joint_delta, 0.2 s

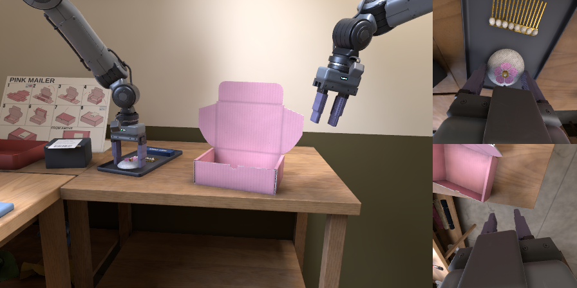R joints 16 53 -64 120 -59 -43 101, 228 -170 1002, 1 21 -98, 46 -87 -18, 40. L joints -5 48 -38 78 -37 -32 71, 251 398 825, 2 0 -100, -5 -100 0, 78. Torso joints 705. Base. Camera -635 -127 1130, 94 26 -24, 27 -96 2

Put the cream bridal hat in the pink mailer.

R500500500500500500499500 L475541528585456477556498 B500500500
